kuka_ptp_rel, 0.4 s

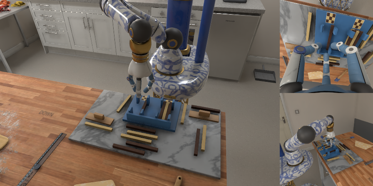R joints -104 -58 -77 120 -58 86 -23, 410 -62 125, 0 -3 -100, 35 94 -3, 29, tips 0 -23 147, 19 11 146, -20 11 146. Torso joints 562. Base. Camera 1013 133 625, -74 -24 -63, -29 96 -3

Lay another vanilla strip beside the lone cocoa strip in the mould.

PTP_REL {A1 11.06, A2 0.58, A3 -2.33, A4 0.70, A5 -0.08, A6 -3.34, A7 14.08}
